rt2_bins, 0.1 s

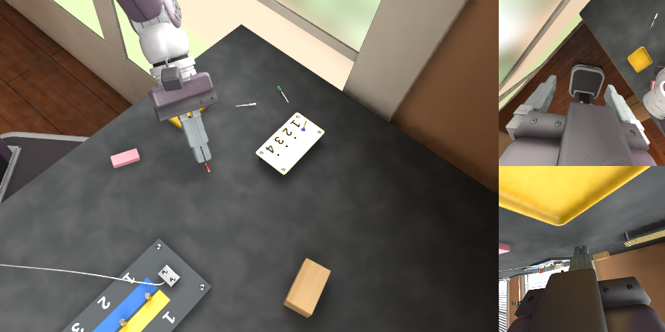R 540 -188 833, 36 -64 -68, 90 44 6, 1. L 457 128 991, 0 0 -100, 0 -100 0, 94. Camera 588 -531 1405, 5 49 -87, 100 4 8

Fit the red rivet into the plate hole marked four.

0 131 129 133 138 113 114 255 128 128 128 128 128 128 0
